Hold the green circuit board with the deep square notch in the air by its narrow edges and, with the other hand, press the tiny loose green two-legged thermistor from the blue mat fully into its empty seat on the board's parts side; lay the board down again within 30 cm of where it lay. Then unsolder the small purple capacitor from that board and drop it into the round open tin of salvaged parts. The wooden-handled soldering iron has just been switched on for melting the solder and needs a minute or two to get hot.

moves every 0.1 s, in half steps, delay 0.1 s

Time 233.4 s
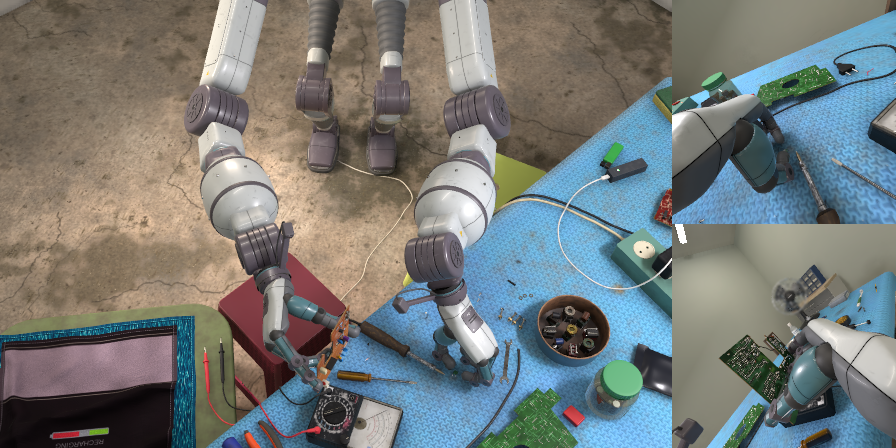C556 R498814396583520447450484415072t520493654i522620655m507551638e432836553 L555848403490598486421500561006t524461633i526423636m509445593e573818535

L502500500
hold
L500502500
L500506500
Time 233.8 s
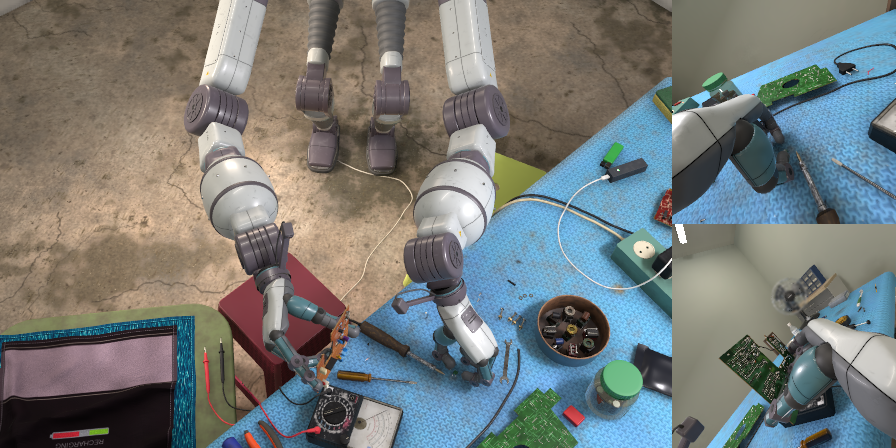C556 R498814396583520447450484415072t520493654i522620655m507551638e432836553 L555848403490598486421501561006t524461633i526423636m509446593e574819535

L500508500
L500506500
L500506500
L500506500
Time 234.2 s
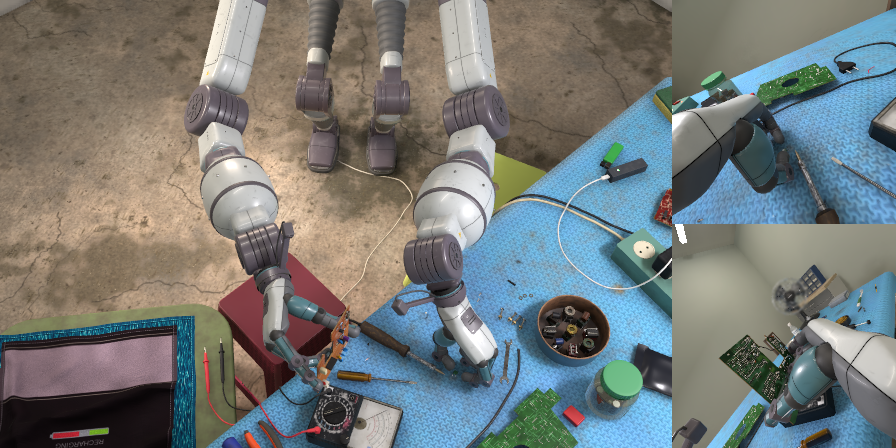C556 R498814396583520447450484415072t520493654i522620655m507551638e432836553 L555849402490598486421501561006t524461633i526423636m509446593e573819535

L500508500
L500500500
Lt500500501
hold
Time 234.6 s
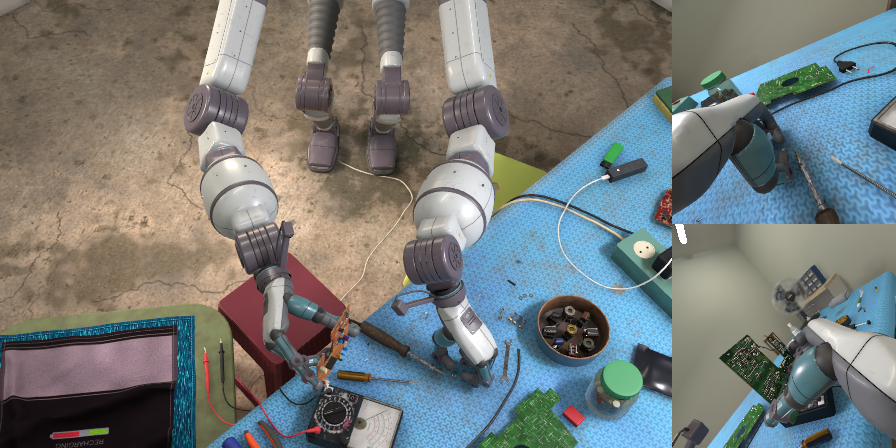C556 R498814396583520447450484415072t520493654i522620655m507551638e432836553 L555849403490598486421501561006t524461633i526423636m509446593e573819535

hold
hold
hold
L500498500t500504500i500497500
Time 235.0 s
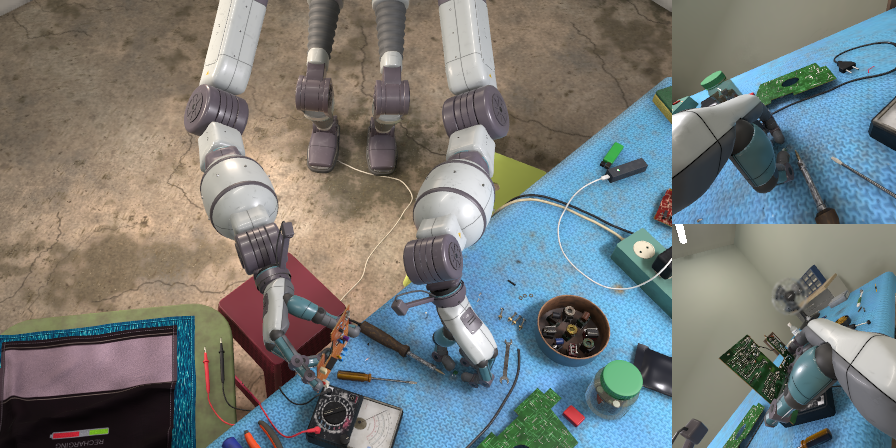C556 R498814396583520447450484415072t520493654i522620655m507551638e432836553 L555849403490598486421501561006t524461633i526423636m509446593e573819535

hold
L500496500
L500494500
hold
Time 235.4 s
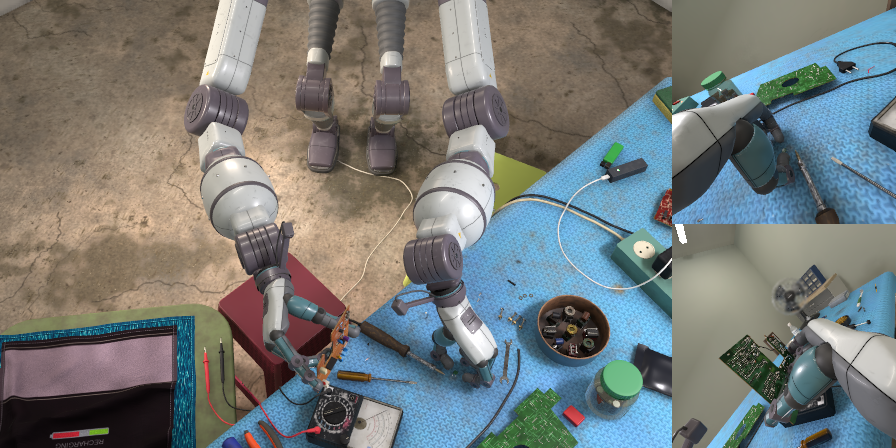C556 R498814396583520447450484415072t520493654i522620655m507551638e432836553 L555848403490598486421501561011t524464633i526420636m509446593e573819535

L498498502
hold
hold
hold
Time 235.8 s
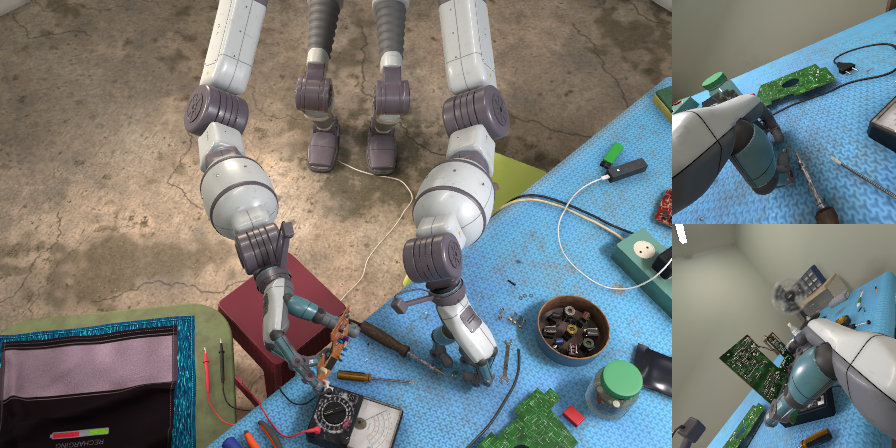C556 R498814396583520447450484415072t520493654i522620655m507551638e432836553 L555848403490598486421501561011t524464633i526420636m509446593e573819535

L500502500502502500500
L498504500
L498504500
L498504500
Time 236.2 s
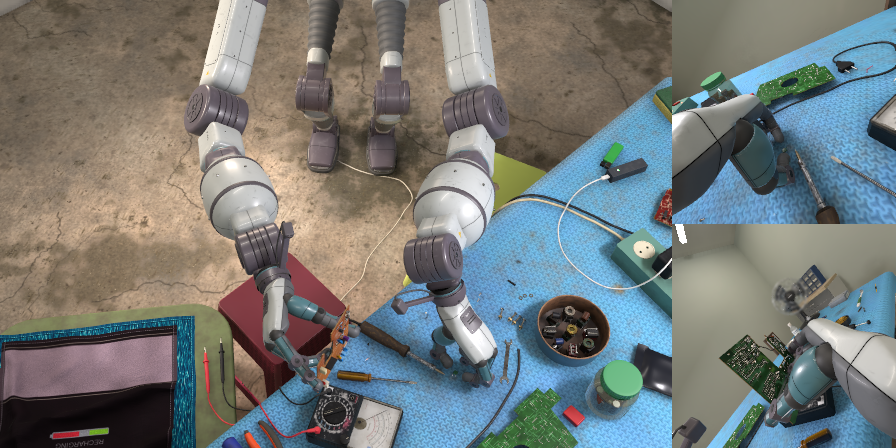C556 R498814396583520447450484415072t520493654i522620655m507551638e432836553 L555849403489599487421500562011t524464633i526420636m509446593e573819535

L500506500
L500506500500502500500
L500500500500500500500
hold
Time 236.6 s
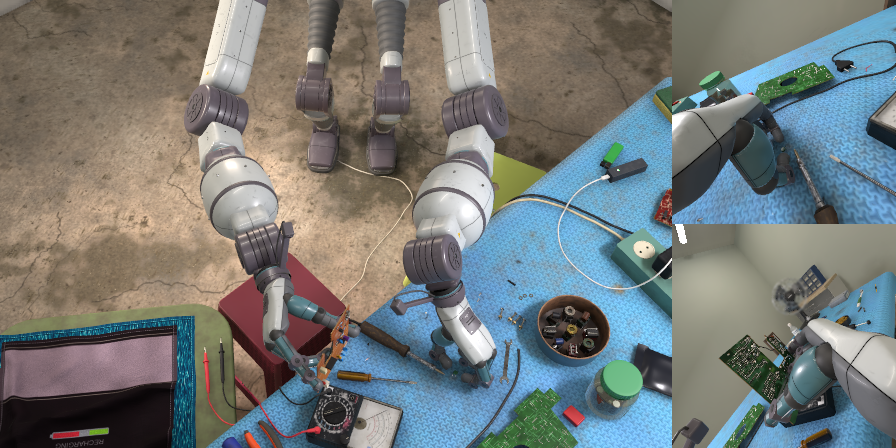C556 R498814396583520447450484415072t520493654i522620655m507551638e432836553 L555849403489599487421500562011t524464633i526420636m509446593e573819535

hold
hold
hold
hold
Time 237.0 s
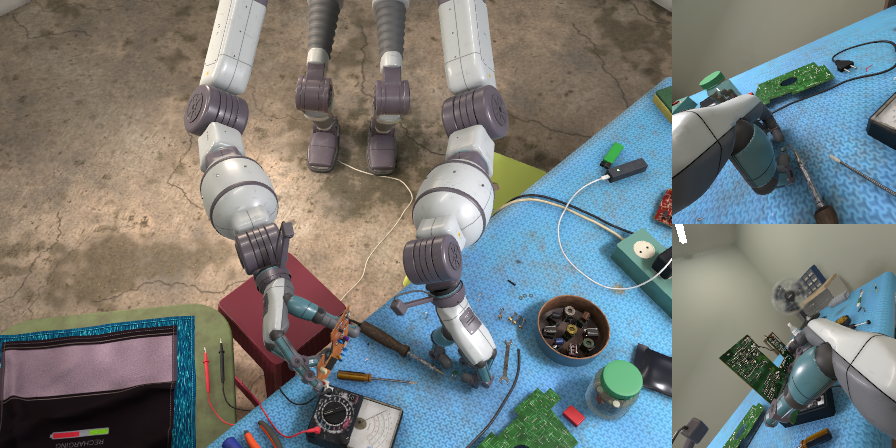C556 R498814396583520447450484415072t520493654i522620655m507551638e432836553 L555849403489599487421500561011t524464633i526420636m509446593e573819535

Lt500499500i500501500
Lt500496500i500504500
Lt500495500i500505500
Li500505500
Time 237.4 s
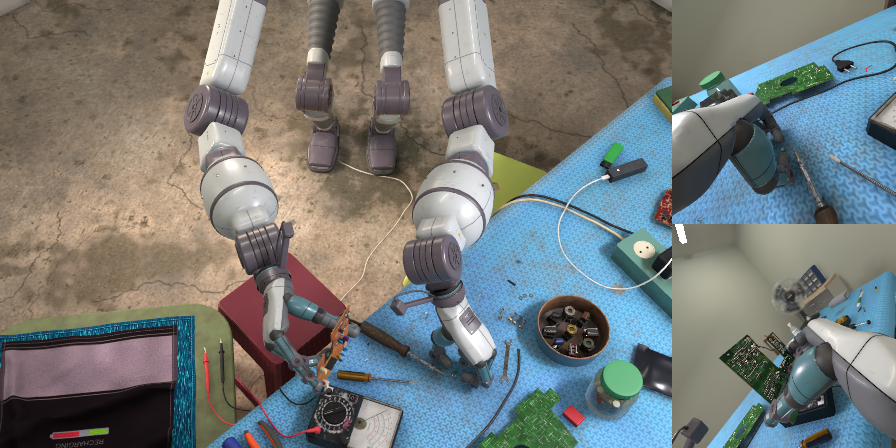C556 R498814396583520447450484415072t520493654i522620655m507551638e432836553 L555849403489599487421500561006t524461633i526423636m509446593e573819535

Lt500497500i501505500
Li501505500
Lt500497500i501505500
L500502500t500497500i500505500
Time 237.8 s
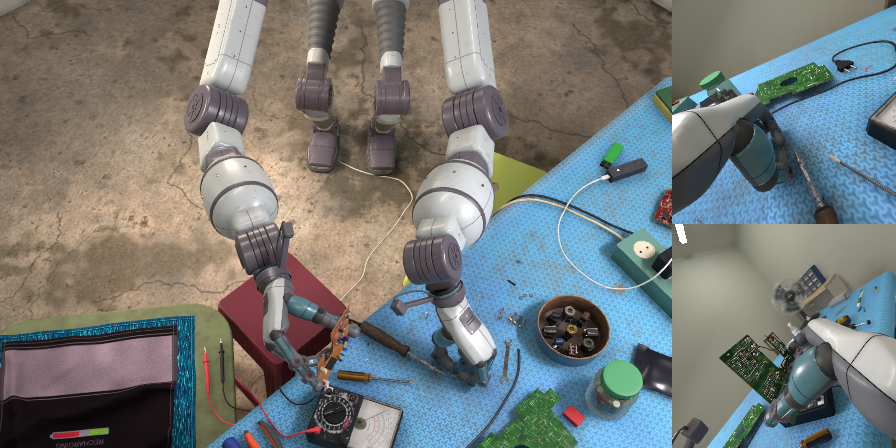C556 R498814396583520447450484415072t520493654i522620655m507551638e432836553 L555849403489599486421500561001t524458633i527429636m509446593e573819535

Lt500496500i500505500
Lt500496500i500504500
Lt500499500i500501500
Lt500499499i500502498m500500499
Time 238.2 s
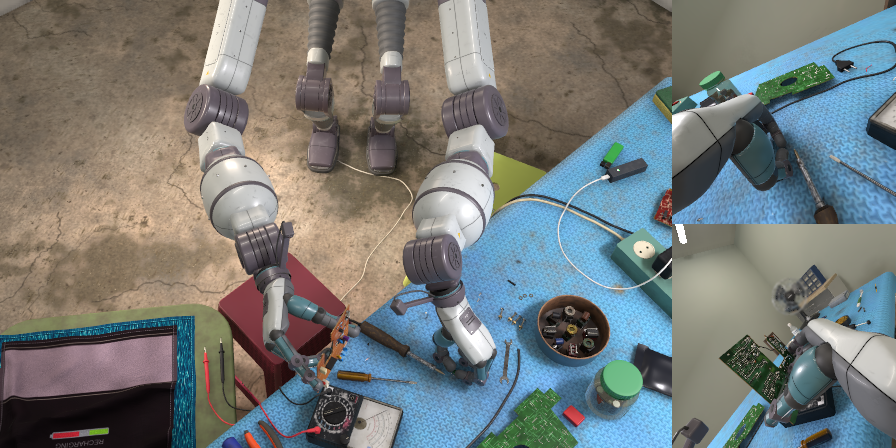C556 R498814396583520447450484415072t520493654i522620655m507551638e432836553 L555849403489599486421500561000t524456634i527433636m509446593e573819535

Lt501497498i501504497m500501496
hold
Lm500500496
Lm500500496
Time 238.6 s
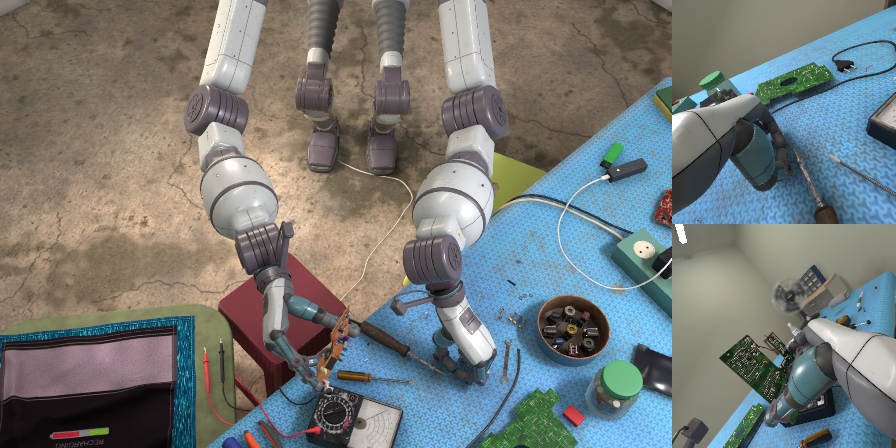C556 R498814396583520447450484415072t520493654i522620655m507551638e432836553 L555849403489599486421500561000t524456633i528433636m509447589e573819535

Lm500500496
hold
Lm500500496
hold
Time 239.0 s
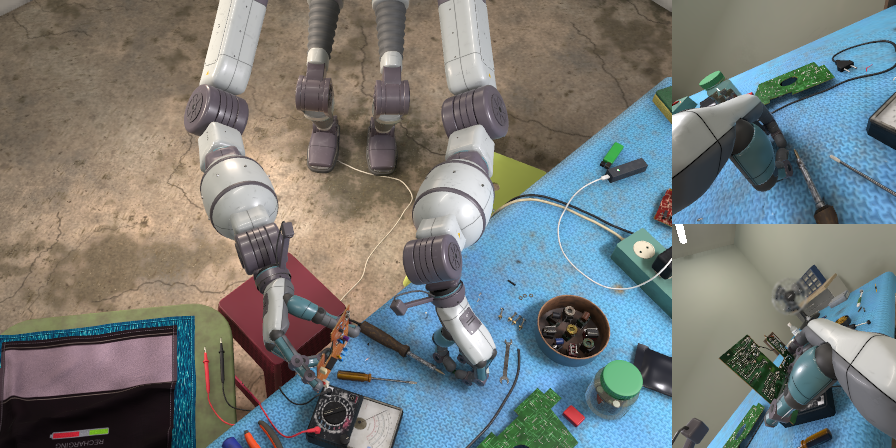C556 R498814396583520447450484415072t520493654i522620655m507551638e432836553 L555849403489599487421500561000t524456633i528433636m509446585e573819535

hold
L500504500m500499498
L500502500
hold
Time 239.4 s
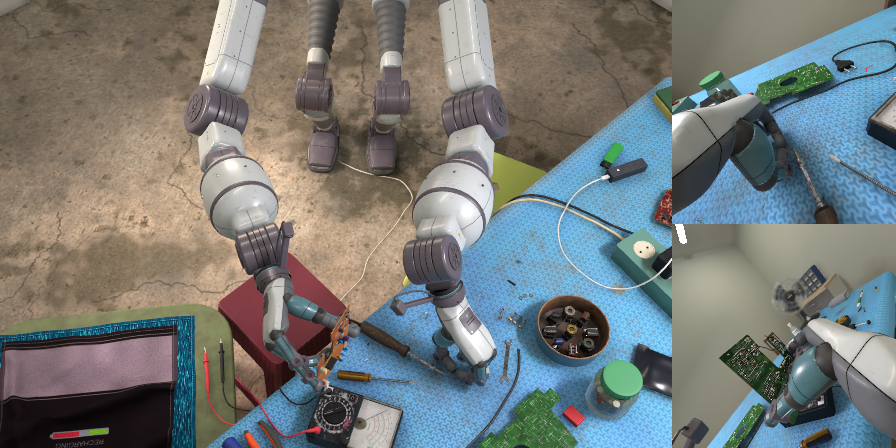C556 R498814396583520447450484415072t520493654i522620655m507551638e432836553 L555849403489599486421500561000t524456633i528433636m509446581e573819535

hold
L500498500
L500492500500502500500
L500484500
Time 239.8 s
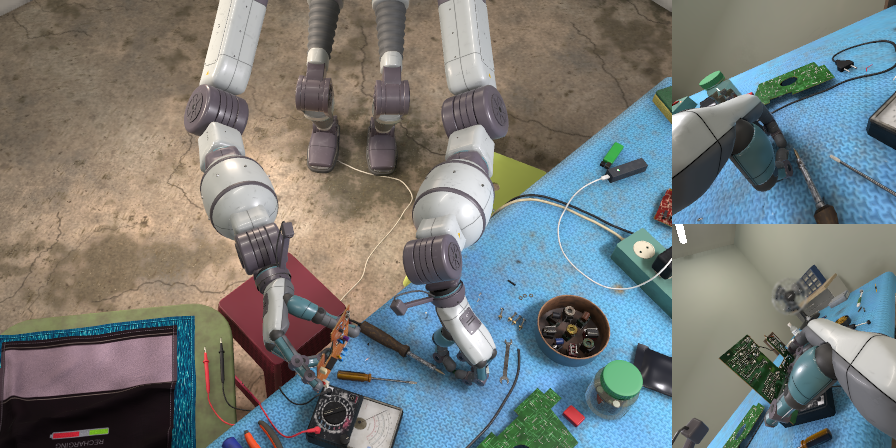C556 R498814396583520447450484415072t520493654i522620655m507551638e432836553 L555849403489599487421500562000t524456633i528433636m509445581e573819535

L503480505500504500500
L509486516500516500500
L515496527500528500500
L521502532502534500500
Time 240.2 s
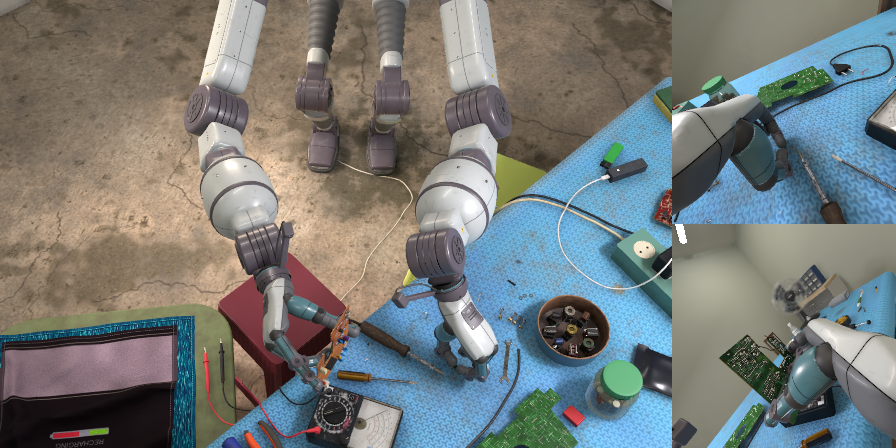C556 R498814396583520447450484415072t520493654i522620655m507551638e432836553 L556846406488599488429501570000t524456633i528433636m509445581e580823538

R500500500 L520500534502538502500
L520500536502538502500
L522500538502538502500
L522500538502538502500
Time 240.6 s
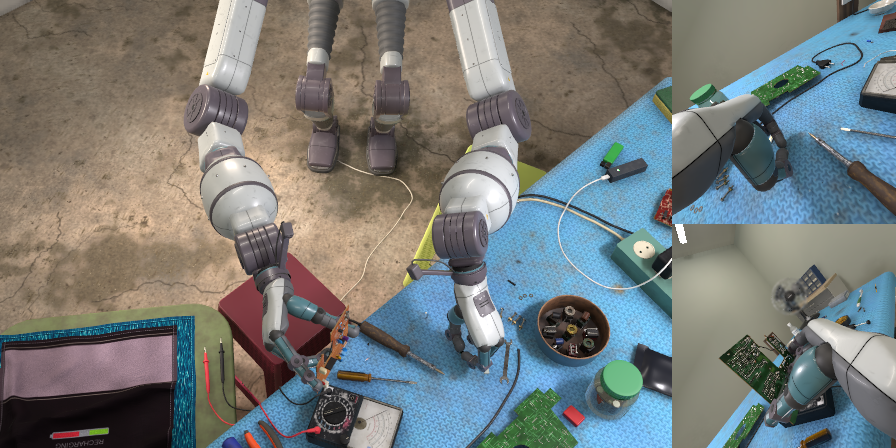C556 R498814396583520447450484415072t520493654i522620655m507551638e432836553 L560846413486599491447500585000t524456633i528433636m509445581e593832544

L520502536500536502500e560520527
L517500529500532502500e551512521
L514502523502526500500
L510504514502516500500
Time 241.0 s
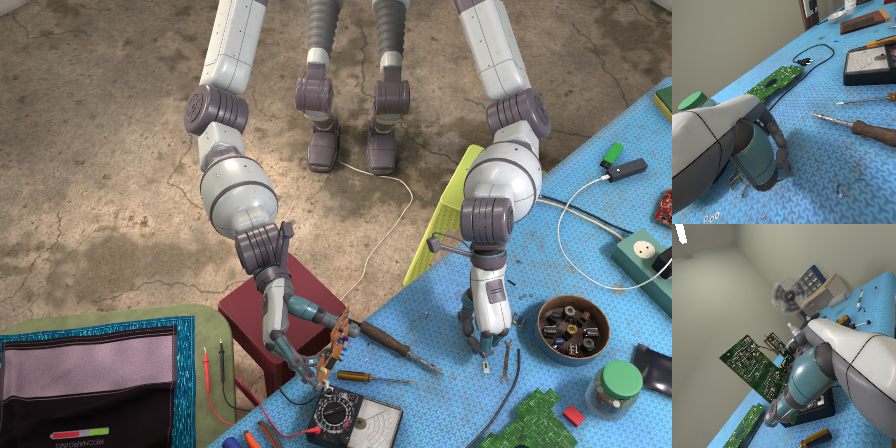C556 R498814396583520447450484415072t520493654i522620655m507551638e432836553 L564846420484599494469501595000t524456633i528433636m509445581e603835549

L504510509502510502500
L501512504
L502510502
L500504500
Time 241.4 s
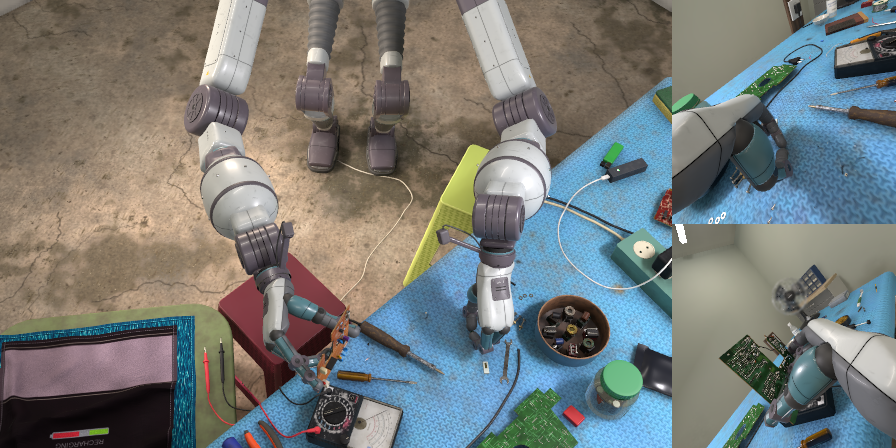C556 R498814396583520447450484415072t520493654i522620655m507551638e432836553 L565848422483598496475500597000t524456633i528433636m509445581e605837550

hold
hold
hold
hold
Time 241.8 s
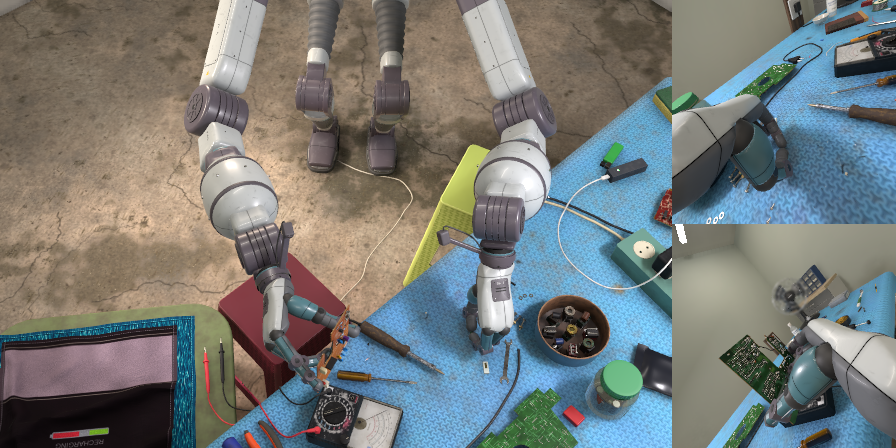C556 R498814396583520447450484415072t520493654i522620655m507551638e432836553 L565848422483598496475500597000t524456633i528433636m509445581e605837550

L500502500
L500506500
L500508500
L500508500
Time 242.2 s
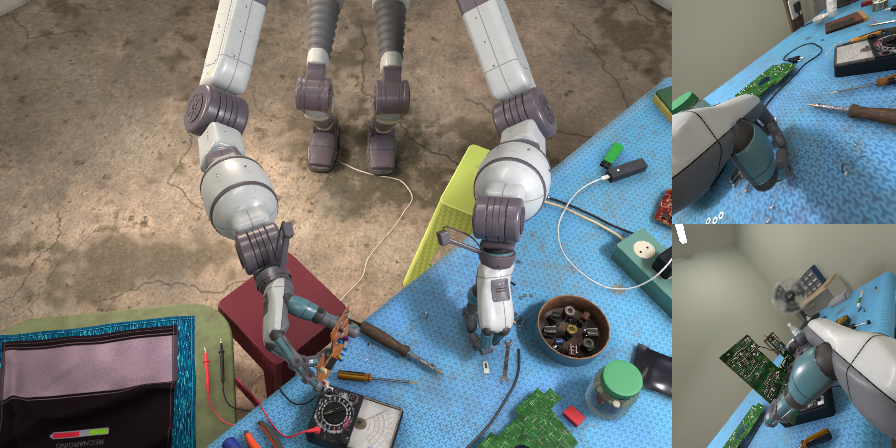C556 R498814396583520447450484415072t520493654i522620655m507551638e432836553 L565849422483598496475500597000t524456633i528433636m509445581e605837550

L500500500
hold
hold
hold
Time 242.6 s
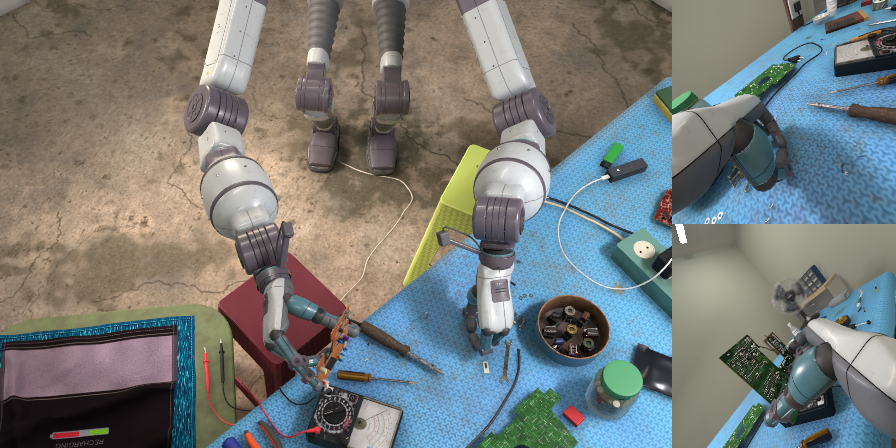C556 R498814396583520447450484415072t520493654i522620655m507551638e432836553 L565849422483598496475500597000t524456633i528433636m509445581e605837550

hold
hold
Li500503499
Lt500499500i500501500
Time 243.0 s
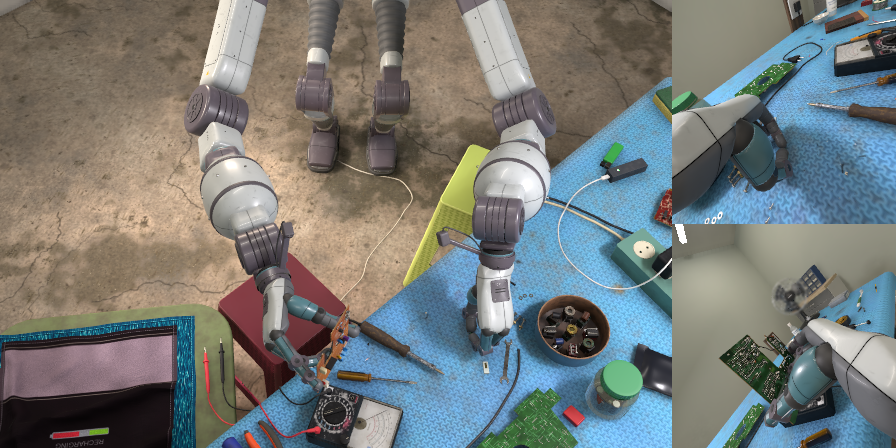C556 R498814396583520447450484415072t520493654i522620655m507551638e432836553 L565849422483598496475500597000t524456633i528433636m509445581e605837550

Lt500501500i500499500
L500500500
Lt500502500i500498500
Lt500502500
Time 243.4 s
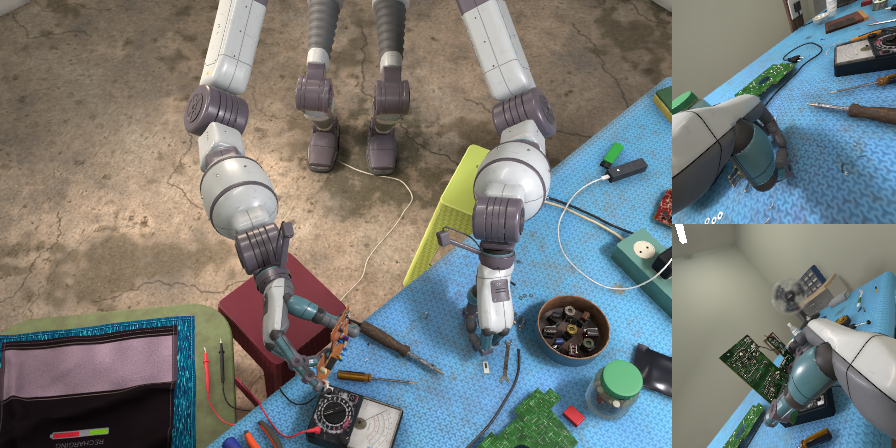C556 R498814396583520447450484415072t520493654i522620655m507551638e432836553 L565849422483598496475500597000t524457633i528432636m509445581e605837550

Lt500504500i500497500
Lt500507500i499492500m500500504
Lt500509500i498489499m500500507
Lt500506500m500500508
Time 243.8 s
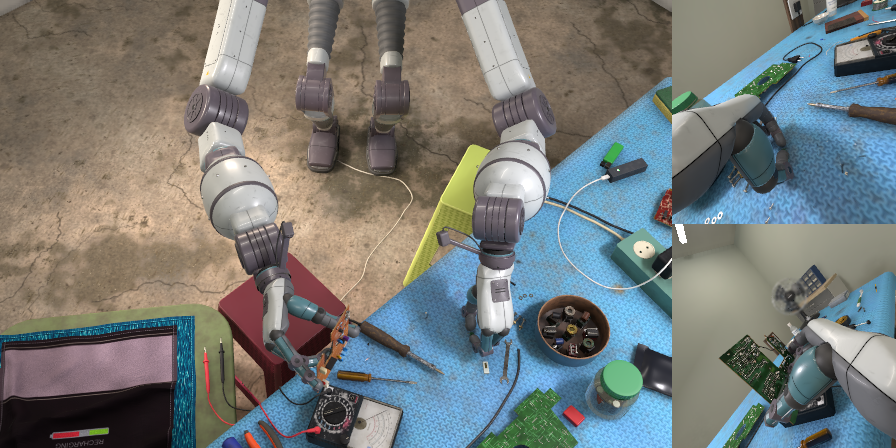C556 R498814396583520447450484415072t520493654i522620655m507551638e432836553 L565849422483598496475500597009t524464633i527424635m509446585e605837550

Lt500502500i499495500m500500507
Lt500499500m500500505
hold
hold
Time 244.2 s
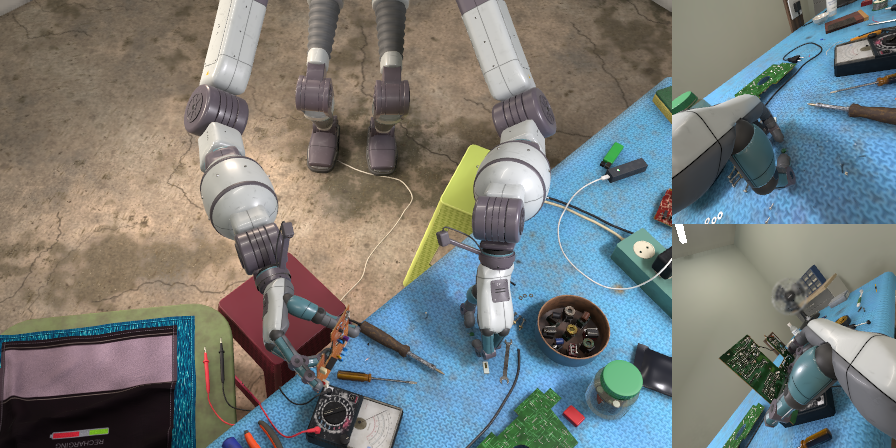C556 R498814396583520447450484415072t520493654i522620655m507551638e432836553 L565849422483598496475500597012t524465633i526419635m509446592e605837550

hold
Lm500500501
hold
L500496500
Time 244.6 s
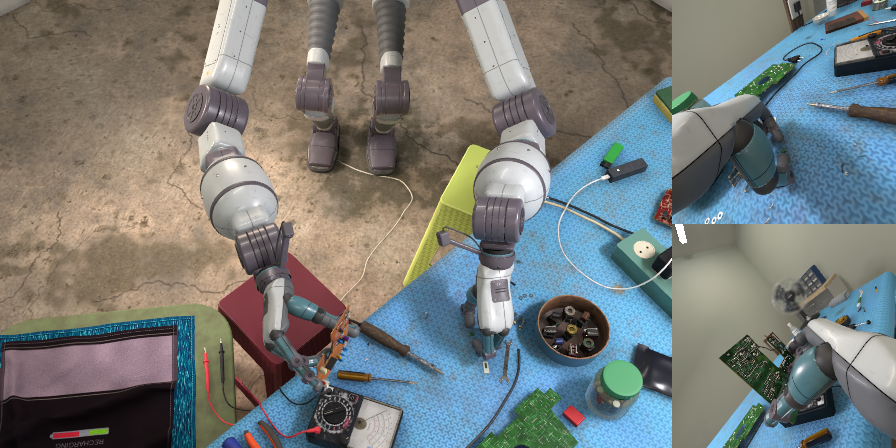C556 R498814396583520447450484415072t520493654i522620655m507551638e432836553 L565849422483598496475500597012t524465633i526419635m509446593e605837550

L500494500
L500492500
L500494500
hold
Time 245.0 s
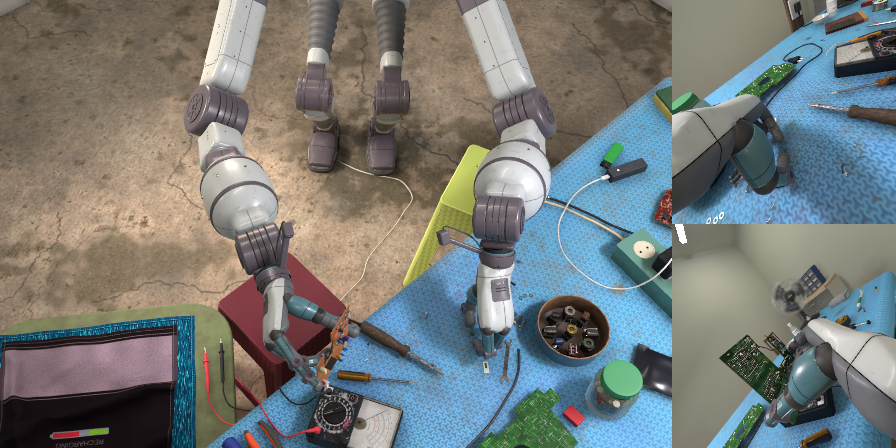C556 R498814396583520447450484415072t520493654i522620655m507551638e432836553 L565848422483598496475500597012t524465633i526419635m509446593e605837550

hold
hold
L498496500503500484500
L496492499505502470500
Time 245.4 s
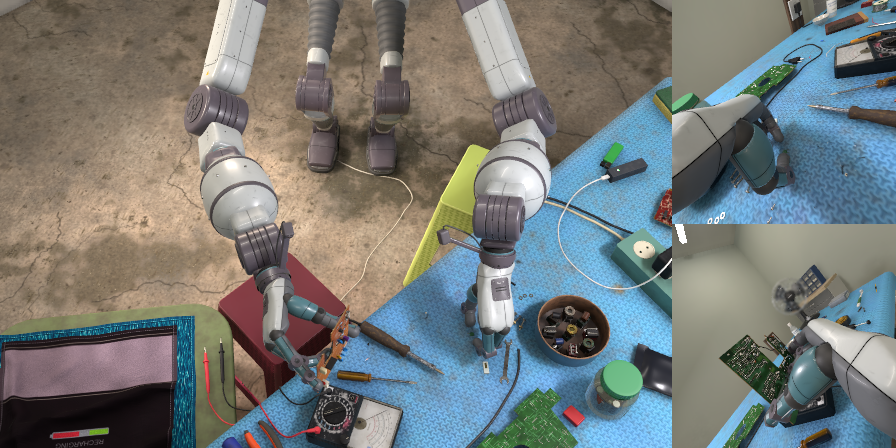C556 R498814396583520447450484415072t520493654i522620655m507551638e432836553 L565847422484599496475500597012t524465633i526419635m509446593e604836549

L492490499508504465500
R500500500 L496494499508502465500
L494494499506502465500
L494494499506504465500
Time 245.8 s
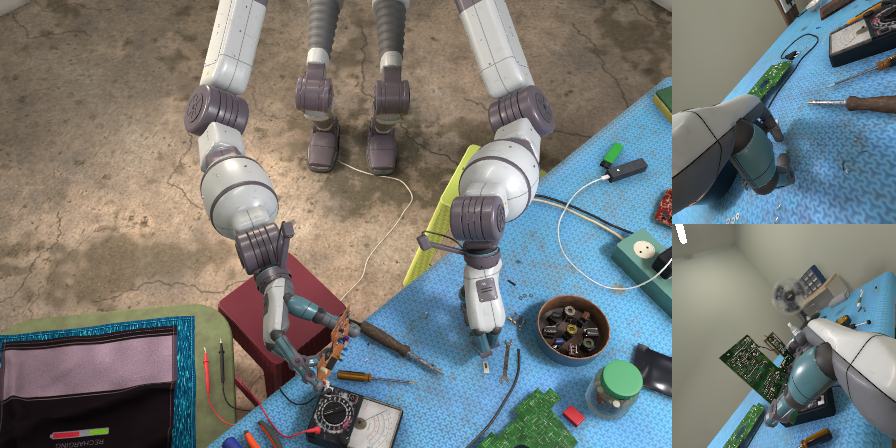C556 R498814396583520447450484415072t520493654i522620655m507551638e432836553 L565846421509600501477501597012t524465633i526419635m509446593e600829544

L494494499508504465500
L496496499508502467500
L494500499506502467500
L496504499506502465500
